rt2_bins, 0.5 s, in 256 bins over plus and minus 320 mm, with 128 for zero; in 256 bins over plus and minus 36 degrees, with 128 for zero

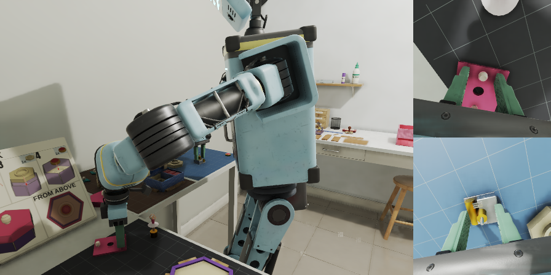R 219 -427 35, 0 0 -100, 66 75 0, 38. L 410 268 18, 0 1 -100, -32 95 1, 38. Base. Camera 139 943 493, 3 -97 -25, -100 -3 -1

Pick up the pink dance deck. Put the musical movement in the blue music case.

0 128 128 128 128 128 128 254 128 128 128 128 128 128 255 128 128 128
